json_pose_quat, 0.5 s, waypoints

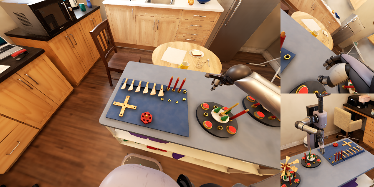R 580 -308 167, 0 -1 -100, 93 -37 1, 28, tips 13 19 104, 20 60 105, 5 59 105, -9 34 55. Base. Camera 122 14 606, 58 14 -81, 23 -97 0
{"arm": {"position": [0.580, -0.308, 0.167], "rotation": [0.005, 0.827, 0.563, -0.002], "gripper": 0.028, "thumb": [0.013, 0.019, 0.104], "index": [0.020, 0.060, 0.105], "middle": [0.005, 0.059, 0.105], "ring": [-0.009, 0.034, 0.055]}, "base": [0.000, 0.000, 0.000]}

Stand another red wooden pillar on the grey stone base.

{"arm": {"position": [0.629, -0.177, 0.114], "rotation": [0.002, 0.797, 0.604, 0.000], "middle": [0.005, 0.060, 0.105]}}
